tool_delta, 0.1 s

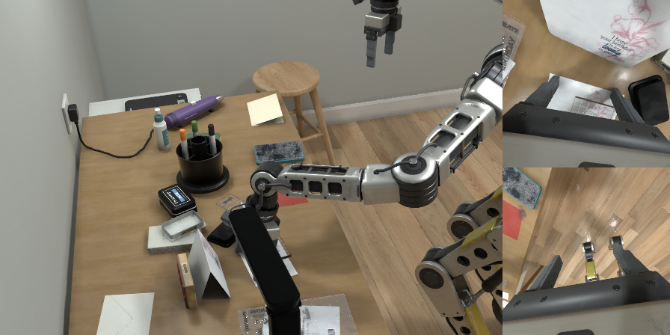R 286 750 1564, -3 100 -4, 58 6 81, 91. L -66 984 1069, -25 96 -11, -41 0 91, 92. Camera 998, -4 57 82, 100 6 0

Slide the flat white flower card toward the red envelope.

R487469531517502501491 L486501499503499490500
